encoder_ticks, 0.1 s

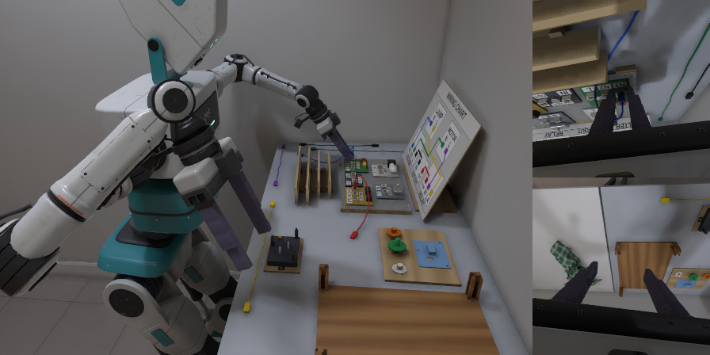R joints 104 93 -61 131 -80 105 -134, 344 -395 277, 43 -6 -90, 13 99 0, 89. L joints 68 89 -82 114 63 -48 38, 494 446 44, 56 2 -83, -4 100 0, 22. Torso joints 308. Base. Camera 489 -945 699, -18 86 -47, 98 18 -5
3230,3102,1359,3535,1136,3246,518,89,2825,3056,1111,3344,2763,1499,2485,22,308,0,0,2048

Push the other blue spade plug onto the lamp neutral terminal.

3230,3103,1359,3536,1136,3245,518,89,2827,3059,1113,3348,2766,1494,2482,27,309,0,0,2048
